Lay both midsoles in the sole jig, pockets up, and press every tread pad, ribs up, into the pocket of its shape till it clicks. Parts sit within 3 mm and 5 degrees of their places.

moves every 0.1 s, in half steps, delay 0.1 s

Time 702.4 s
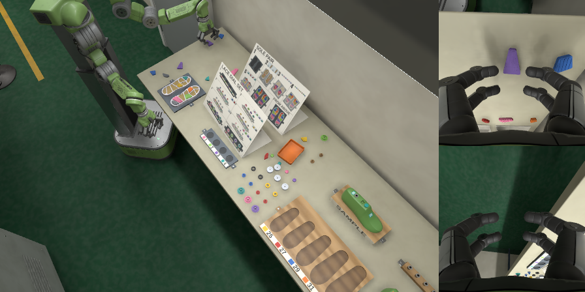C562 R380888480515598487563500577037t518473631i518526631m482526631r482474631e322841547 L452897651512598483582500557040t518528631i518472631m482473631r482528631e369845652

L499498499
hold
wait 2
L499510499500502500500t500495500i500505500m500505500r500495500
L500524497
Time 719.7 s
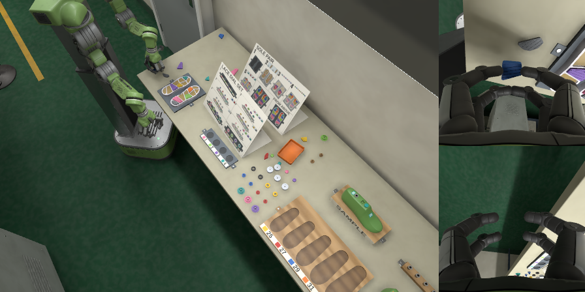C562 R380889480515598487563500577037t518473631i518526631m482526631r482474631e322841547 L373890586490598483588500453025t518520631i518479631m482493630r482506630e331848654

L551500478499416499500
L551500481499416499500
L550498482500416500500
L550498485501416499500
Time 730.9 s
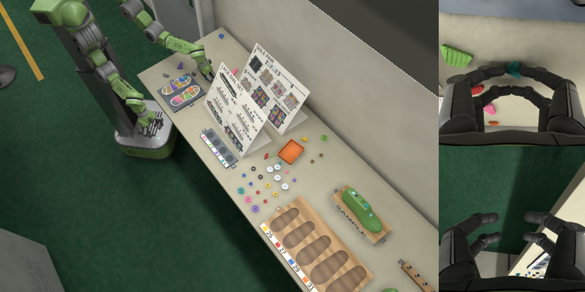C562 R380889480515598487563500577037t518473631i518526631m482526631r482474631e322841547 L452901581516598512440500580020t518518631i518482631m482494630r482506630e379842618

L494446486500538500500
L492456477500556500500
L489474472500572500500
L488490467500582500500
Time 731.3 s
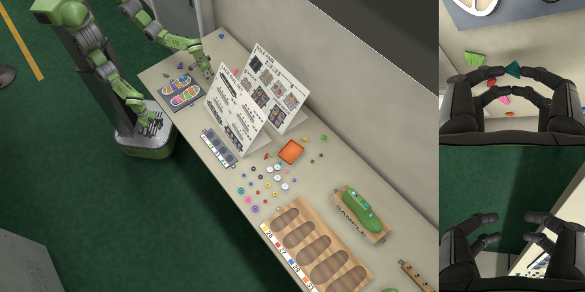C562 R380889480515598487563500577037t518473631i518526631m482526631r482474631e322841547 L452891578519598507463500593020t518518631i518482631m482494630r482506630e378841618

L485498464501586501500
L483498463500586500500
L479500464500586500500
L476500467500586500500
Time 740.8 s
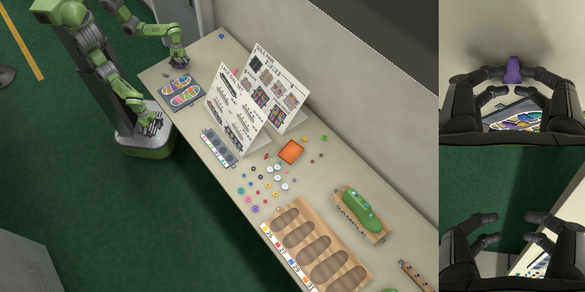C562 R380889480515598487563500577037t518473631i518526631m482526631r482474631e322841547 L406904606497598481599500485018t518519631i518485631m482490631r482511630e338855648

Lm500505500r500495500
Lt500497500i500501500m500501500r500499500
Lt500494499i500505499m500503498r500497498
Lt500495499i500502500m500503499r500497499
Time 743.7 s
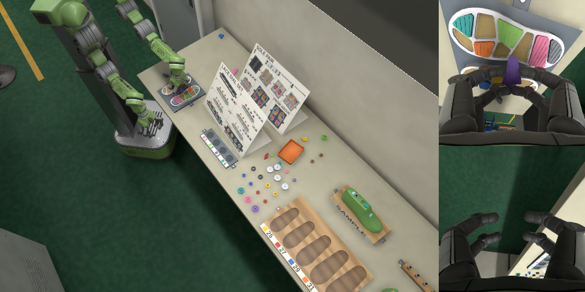C562 R380889480515598487563500577037t518473631i518526631m482526631r482474631e322841547 L409890551485598515429500430017t518517632i518484631m482494630r482506630e371826604

L507518473496534499500
L504520487497516497500
L501518499499506499500
L500510500
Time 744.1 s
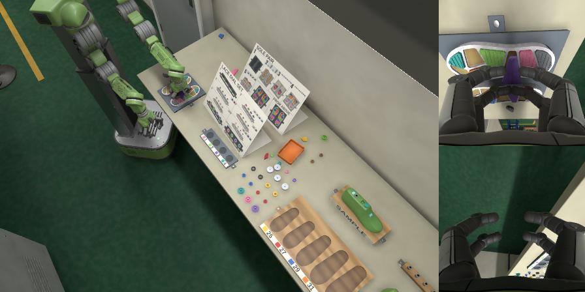C562 R380889480515598487563500577037t518473631i518526631m482526631r482474631e322841547 L411894545489598518415500448017t518517632i518484631m482494630r482506630e373821597

hold
hold
hold
L500502506
L499504507
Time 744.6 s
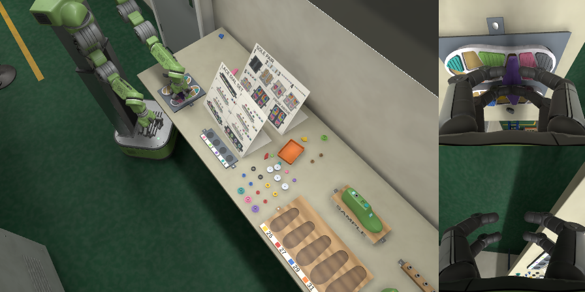C562 R380889480515598487563500577037t518473631i518526631m482526631r482474631e322841547 L411895545489598517415500448017t518517632i518484631m482494630r482506630e373822596

L500506506
L499506504
L497504503
hold
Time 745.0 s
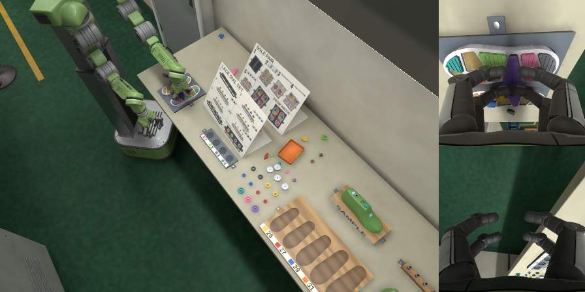C562 R380889480515598487563500577037t518473631i518526631m482526631r482474631e322841547 L412897546489598517415500448017t518517632i518484631m482494630r482506630e373823597

hold
Lt500498499i500503499m500502499r500498499
Lt500501500i500501500m500501500r500499500
Li500499500m500499500r500501500
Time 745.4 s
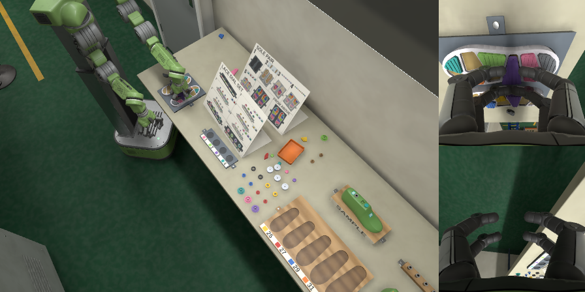C562 R380889480515598487563500577037t518473631i518526631m482526631r482474631e322841547 L411897546489598517415500448017t518517631i518484631m482494630r482506630e373823597

Lt500502500i500498500m500498500r500502500
Lt500503500i500497500m500497500r500503500
Lt500504500i500496500m500497500r500503500
Lt500509501i500491500m500488500r500512500
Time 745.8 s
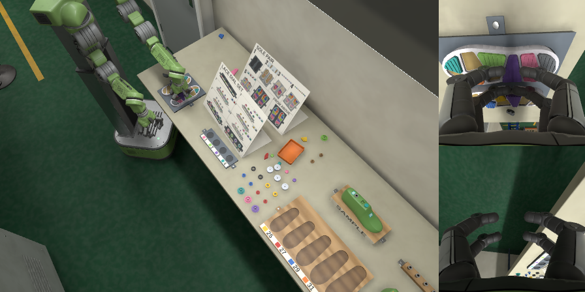C562 R380889480515598487563500577037t518473631i518526631m482526631r482474631e322841547 L411897546489598517415500448021t518519631i518482631m482491631r482509631e373823597

Li500490500m500488500r500512500
Lt500506501
Lt500503500i500498500
Li500501500
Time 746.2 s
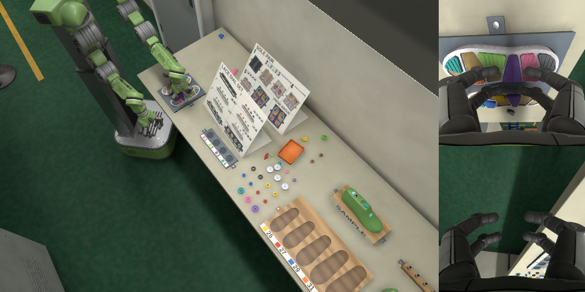C562 R380889480515598487563500577037t518473631i518526631m482526631r482474631e322841547 L411897546489598517415500448037t518526631i518473631m482480631r482520631e373823597

Lt500501500i500502500
Lt500499500i500502500
Lt500497500i500502500
L499496501
L500492503t500498500
L500490503t500498500i500501500
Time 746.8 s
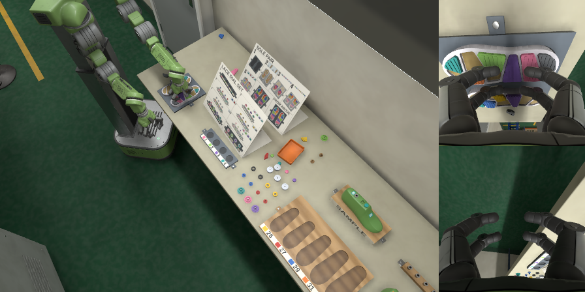C562 R380889480515598487563500577037t518473631i518526631m482526631r482474631e322841547 L411897546489598517415500448034t518525631i518475631m482479631r482521631e373823597

Lt500497500i500502500
Li500503500
Li500503500
hold
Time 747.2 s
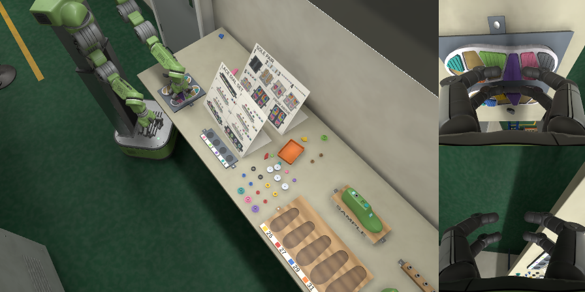C562 R380889480515598487563500577037t518473631i518526631m482526631r482474631e322841547 L412896546489598517415500448029t518522631i518477631m482479631r482521631e373822597

L491498508t500496500i500505500m500505500r500495500
L484498518i500505500
L483498520t500496500i500505500m500505500r500495500
L490498513t500497500i500505500m500505500r500495500
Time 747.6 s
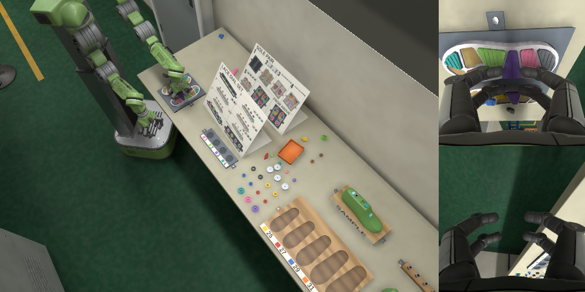C562 R380889480515598487563500577037t518473631i518526631m482526631r482474631e322841547 L410896548489598517415500448020t518518631i518482631m482483631r482517631e371824600

Lt500497500i500505500m500505500r500495500
L499500501t500497500i500505500m500505500r500495500
Lt500496500i500505500m500504500r500496500
L499500501499500499500t500496500
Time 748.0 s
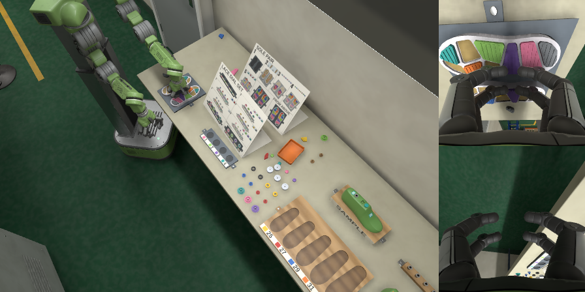C562 R380889480515598487563500577037t518473631i518526631m482526631r482474631e322841547 L409896549489598517415500448012t518515631i518487631m482488631r482512631e371824600

L497502503t500496500
L497508503t500499498i500503498m500504498r500496498
L497516503t500499500i500501500m500501500r500499500
L499524504t500499500
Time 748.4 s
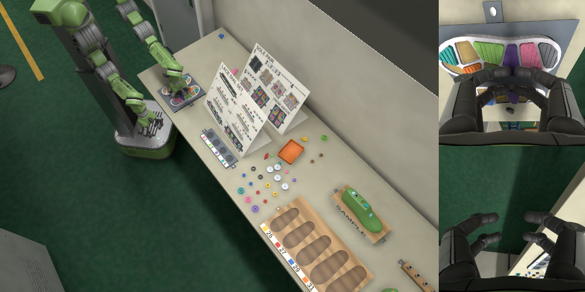C562 R380889480515598487563500577037t518473631i518526631m482526631r482474631e322841547 L409897548490598517415500448004t518510630i518491630m482491631r482509631e370825600

L496530507i500501500m500501499r500499499
L496538510t500500501i500502500m500503498r500497498
L496540510
hold
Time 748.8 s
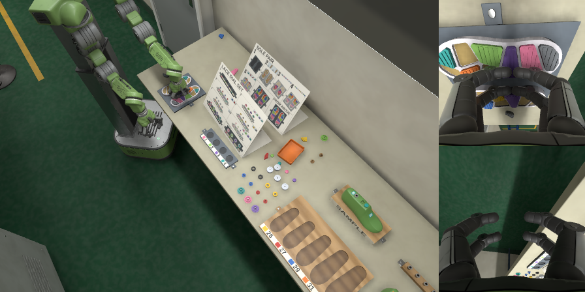C562 R379888481516598487563500577037t518473631i518526631m482526631r482474631e322841547 L409899548492599514415500448000t518509626i518492626m482493629r482507629e370827601

hold
hold
R508500503t500499500i500502500m500502500r500498500 L496524510t500502504i500499504m500499500r500501500
R514502509 L496512510t500508505i500492505m500492501r500508501
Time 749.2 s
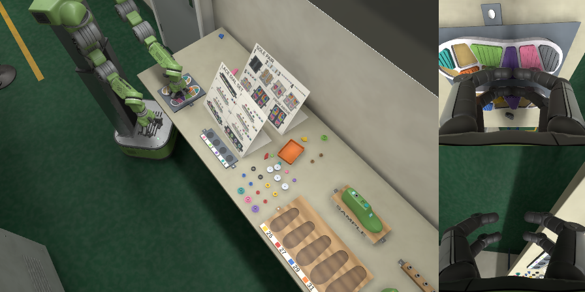C562 R380888481516598487563500577037t518473631i518526631m482526631r482474631e322841547 L409899548492599513415500448000t518509625i518493625m482493629r482507629e370827601

R524502519501504501500m500502500 L496488510t500515506i500484505m500484501r500516501
R532502530501506501500 L496464510t500517505i500481505m500483501r500517501
R531498534500506500500 L496458513503494503500t500515503i500484503
R527496536500506500500 L496466518501490501500t500506500i500493501
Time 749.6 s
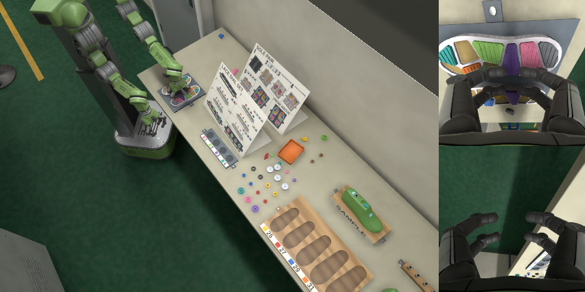C562 R385889484514598487565500576040t518472631i518528631m482528631r482472631e323841547 L409896549490598516414500448025t518521630i518480630m482480630r482520630e370826601

R525498534501506499500 L496474518501488501500t500501500
R528500531501506499500 L498476518503486500500
R532502533500506500500 L500484525501478499500
R535502539500506500500 L500494534500470500500
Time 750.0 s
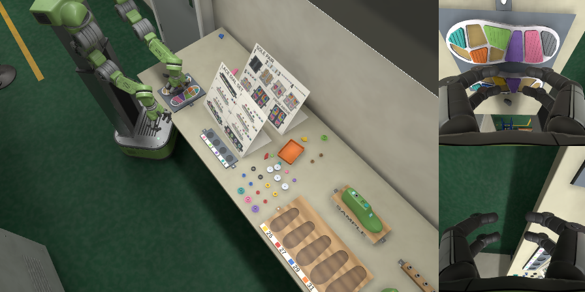C562 R391889491514598487569500573040t518472631i518528631m482528631r482472631e323840547 L408889552489598516419500441037t518527631i518474631m482474631r482526631e369824604

R534500543499506499500 L498498538500466500500
R532498544500508497500 L498498541501466501500
R532498544501508499500 L498498544501462501500
R533498546500508500500 L501500547500458500500
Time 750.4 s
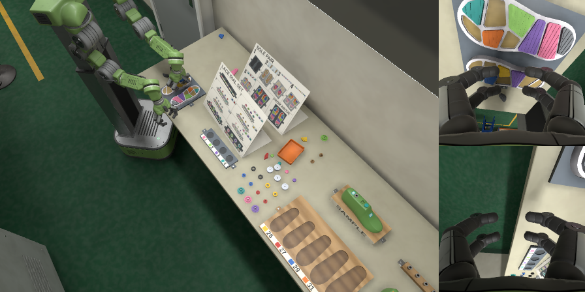C562 R399890500513598486573500568040t518472631i518528631m482528631r482472631e325840548 L408889561485598512439500421037t518526631i518474631m482474631r482526631e367828613

R535498544500506500500 L501500547500458500500
R533498546500506500500 L501500547500458500500
R533498546500508497500 L502500548500458500500
R533498546500508497500 L502500548501458501500
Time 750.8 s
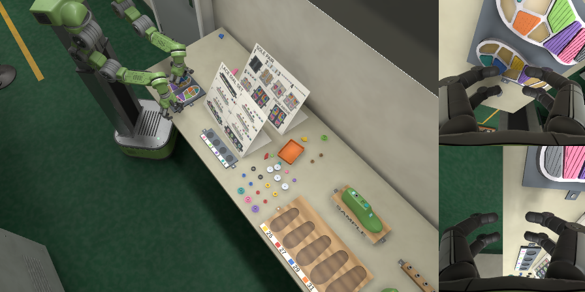C562 R406890509512598485576501565040t518472631i518528631m482528631r482472631e328839547 L409889569482598507463500407037t518526631i518474631m482474631r482526631e365831619

R533498546500506500500 L502500548501456501500
R536498548500506500500 L504500550500454500500
R549498564500510497500 L508500565500440500500
R561498580500514497500 L510500582501424501500
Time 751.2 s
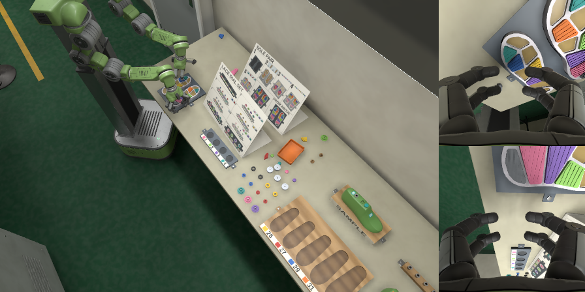C562 R414889518512598484580501561040t518472631i518528631m482528631r482472631e333838548 L410889579481598500496500400037t518526631i518474631m482474631r482526631e362835627

R570498588499514499500 L515500592501414501500
R571498590500514500500 L516500594500414500500
R573498586501516499500 L519500594501416501500
R576500580500518497500 L520500592503416500500
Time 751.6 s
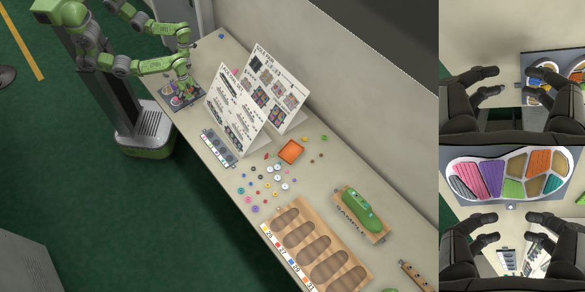C562 R429889536510598482586501552040t518472631i518528631m482528631r482472631e345835550 L413888597484598489554499416037t518526631i518474631m482474631r482526631e356841638

R581502566500520497500 L520500584503422500500
R584506552501522499500 L516500574501434501500
R577514536503524500500 L511500551501454501500
R570520523501526499500 L507500530501474499500
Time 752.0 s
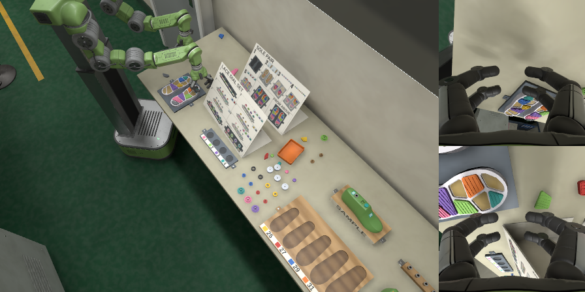C562 R448891552507598480593501536040t518472631i518528631m482528631r482472631e370826557 L418888617492598481593500463037t518526631i518474631m482474631r482526631e350846645

R554524515503522497500 L501500513501490499500
R537524509503516497500
R518520502501510499500
R510510499501506499500
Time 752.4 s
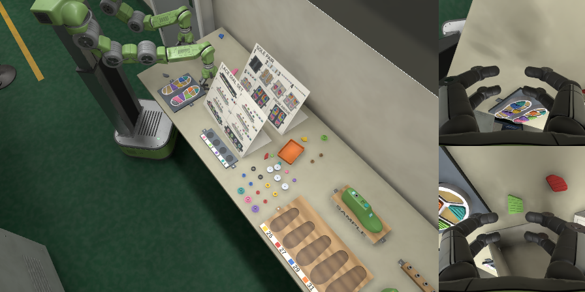C562 R458896555504598480597501522040t518472631i518528631m482528631r482472631e380822559 L419889620494598481595500470037t518526631i518474631m482474631r482526631e349846646

L499498499500500500500
hold
hold
hold
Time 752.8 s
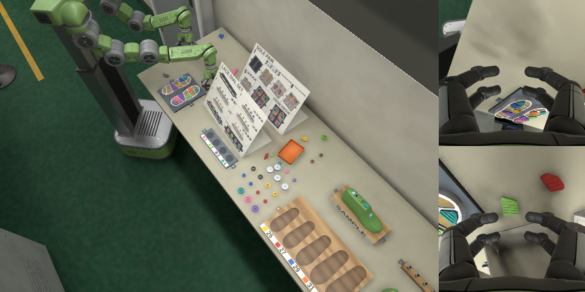C562 R460897555503598481598501520040t518472631i518528631m482528631r482472631e382821559 L419889619494598481595500470037t518526631i518474631m482474631r482526631e349846646

hold
hold
R497500497 L497500497
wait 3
R496510499499492499500t500506500i500495500m500495500r500505500
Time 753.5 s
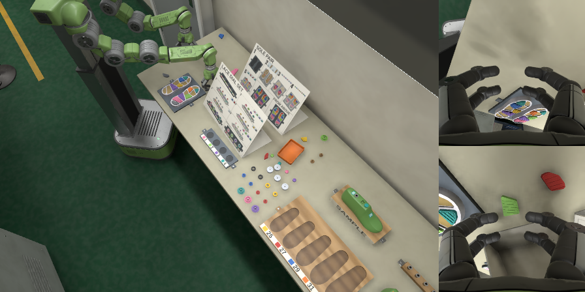C562 R460897555504598481598500520040t518472631i518528631m482528631r482472631e382821558 L419889619494598481595500470037t518526631i518474631m482474631r482526631e349846646

R494522500499482499500
R494528500500482500500i500495500m500495500r500505500
R497522500501488499500i500495500m500495500r500505500
R496516499t500501500i500495500m500495500r500505500
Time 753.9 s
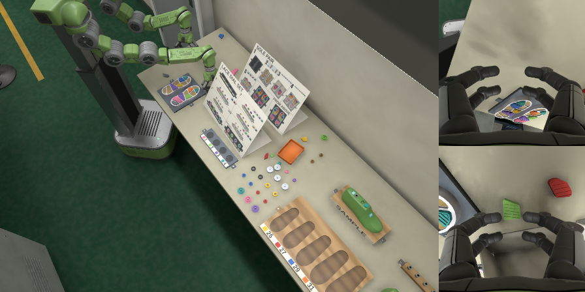C562 R460901555506598481596500529030t518478631i518524631m482524631r482477631e381823558 L419889619494598481595500470037t518526631i518474631m482474631r482526631e349846646

R497508500t500502500i500495500m500495500r500505500e500510500
Rt500503500i500495500m500495500r500505500
Rt500501500i500499500m500495500r500505500
Rt500499499m500495500r500505500
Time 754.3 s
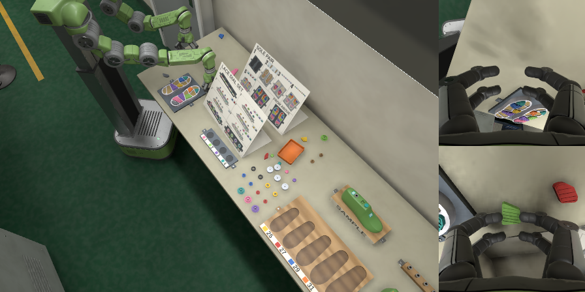C562 R460904555507598481595499531024t518479631i518519631m482518631r482482631e380826558 L419889619494598481595500470037t518526631i518474631m482474631r482526631e349847646

Ri500500499m500495500r500505500
Rm500495500r500505500
Rm500495500r500505500
Rm500495500r500505500
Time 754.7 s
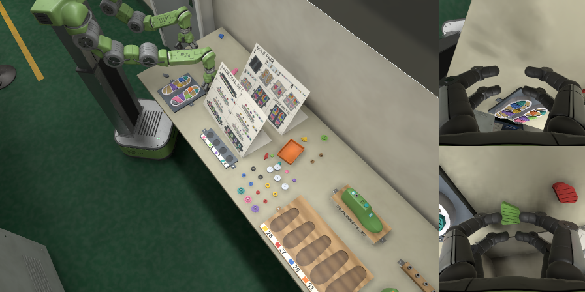C562 R460904555507598481595500531024t518478630i518519630m482512631r482488631e380826558 L419889619494598481595500470037t518526631i518474631m482474631r482526631e349847646

Rm500495500r500505500
Rm500495500r500505500
Rt500505499i500496499m500497498r500503498
Rt500505500i500498500m500497499r500503499
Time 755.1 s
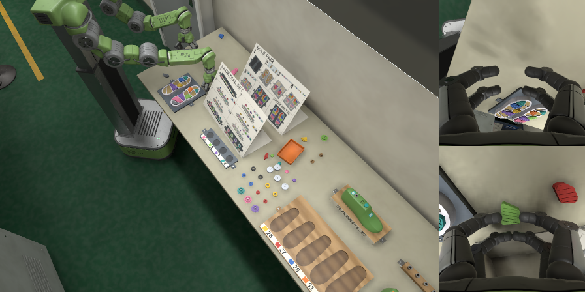C562 R460904555507598481595500531024t518479630i518519630m482507631r482493631e380826558 L419889619494598481595500470037t518526631i518474631m482474631r482526631e349847646

Rt500503500i500499500m500498499r500502499
Rt500505499i500495498m500495498r500505498
hold
Rt500504498 L500498500500498500500t500502500i500498500m500498500r500502500
R497492500 L504498504500492500500t500503500i500497500m500496500r500504500
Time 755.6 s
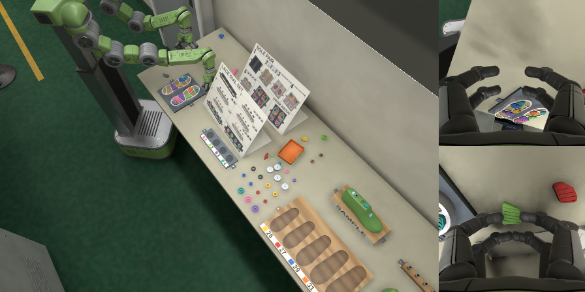C562 R460903555507598481595499531023t518481631i518519631m482506631r482494631e380825558 L419889619494598481595500470037t518526631i518474631m482474631r482526631e349847646

R496482499 L511498509500482500500t500503500
R489464500500504500500 L524498516500466500500
R477450503500510500500 L535498524500448500500
R452448508500524500500 L548498534501432499500
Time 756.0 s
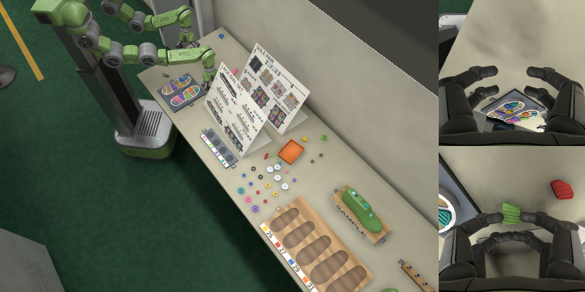C562 R459900555506598481595500530023t518481631i518519631m482506631r482494631e379825558 L422889621496598480599500484043t518529631i518471631m482471631r482529631e351847646

R423454513499538501500 L555500542501424499500
R397470517500552503500 L558498544500420500500
R380484523501560501500 L556498546500418500500
R370494524500566503500 L556498549501416499500
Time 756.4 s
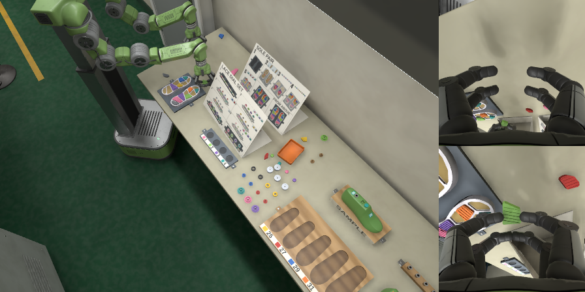C562 R444890558502598480600499505023t518481631i518519631m482506631r482494631e366825558 L434889629507598481593501537043t518530631i518471631m482470631r482530631e356850647

R368498526500568503500 L555498550501416499500
R371502526500566503500e414512492 L553498551501416499500e520500503
R380506526500562503500e418526491 L552498553501416499500e513496504
R401512522500550503500e435524491 L549498553500418500500e538490507
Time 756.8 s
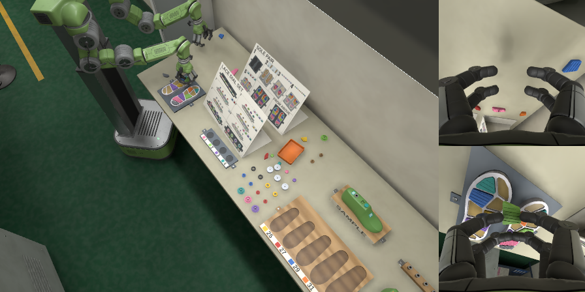C562 R413890564492598482588499453023t518481631i518519631m482506631r482494631e341828557 L448889642517598490546501589043t518530631i518471631m482470631r482530631e364850648

R425516518500540503500 L549498556500418500500e544492508
R455520511500524503500 L546498556501418499500
R477522505500512503500 L545498557501416499500
R490516501 L542498554500416500500
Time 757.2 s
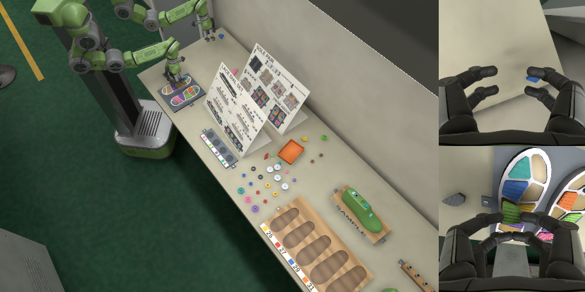C562 R400893567487598485574499433023t518481631i518519631m482506631r482494631e334830555 L459889655519598502487501599043t518530631i518471631m482470631r482530631e374848650

R497510500501502501500 L539498554500418500500
L535500553501420499500
L531504548501422499500
L525512540501434499500
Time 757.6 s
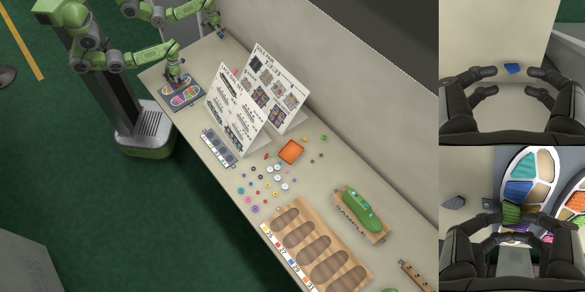C562 R400895567486598485573500432023t518481631i518519631m482506631r482494631e334831555 L467889665515598511438500578043t518530631i518471631m482470631r482530631e382845652

L520522528501448499500
L511528517501468499500
Re500516500 L503526509501484499500e507496501
L499518501
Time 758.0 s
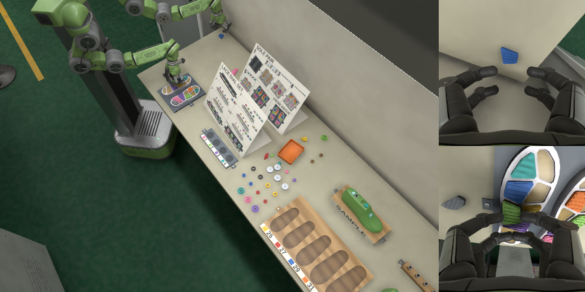C562 R400895567486598485573500432023t518481631i518519631m482506631r482494631e334831555 L471894672509598517413500549043t518530631i518471631m482470631r482530631e389841654

L496512499
hold
hold
L499498499
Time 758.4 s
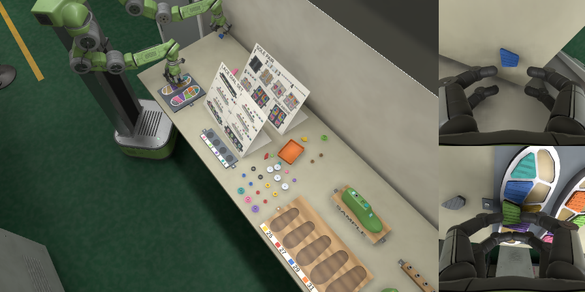C562 R400895567486598485573500432023t518481631i518519631m482506631r482494631e334833555 L471897673509598518411500546043t518530631i518471631m482470631r482530631e389842654

hold
Re500492500 L499500499t500497500i500503500m500503500r500497500e503484500
R496500499500498500500 L500510497500502500500t500496499i500503499m500503499r500497499e503486500
R496502499 L499520496t500495499i500504499m500504499r500496499
R494506497 L497528494500502500500t500501500i500501500m500501500r500499500
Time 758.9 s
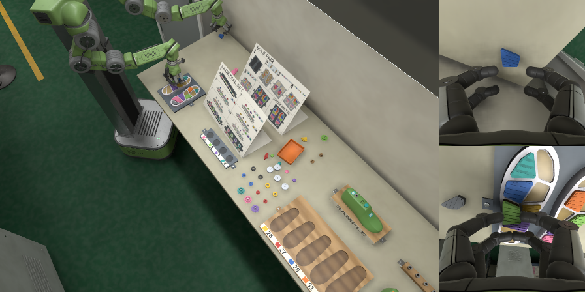C562 R400895567486598485574500432023t518481631i518519631m482506631r482494631e334831555 L472898673509598518412500547039t518527630i518472630m482472630r482528630e389840654

R499504499 L500522497t500499499i500503499m500503499r500497499
R499508499 L499514499t500501501i500500501m500500501r500500501
R499506499 L497506500i500499501
L499500499
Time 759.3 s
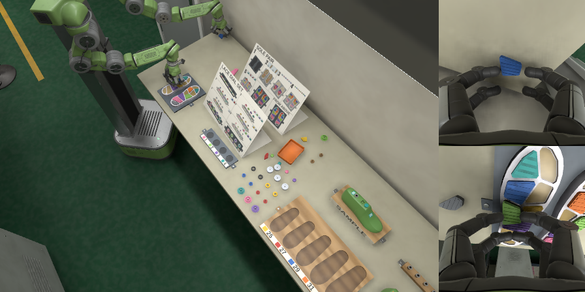C562 R399897567486598485574500433023t518481631i518519631m482506631r482494631e333833555 L472903672509598517412500548036t518526630i518475630m482474630r482526630e389841654

hold
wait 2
Rt500502499i500497499m500498499r500502499 Lt500495500i500505500m500505500r500495500
Rt500501500i500499500m500499500r500501500
Rt500499500i500501500m500501500r500499500 Lt500496500i500505500m500505500r500495500
